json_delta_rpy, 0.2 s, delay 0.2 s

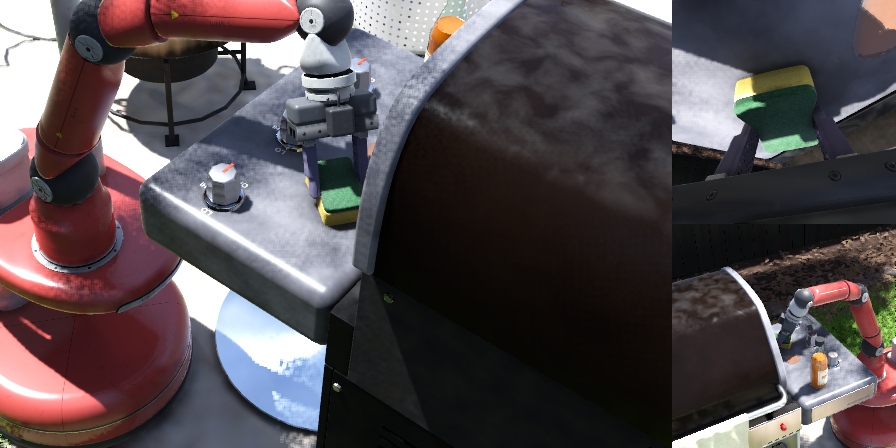R 597 41 893, 37 -26 -89, 59 81 0, 55. Camera 1065 -716 1734, -36 59 -72, 81 58 7

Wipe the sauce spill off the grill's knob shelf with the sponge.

{"arm": {"grip": 0.48}}
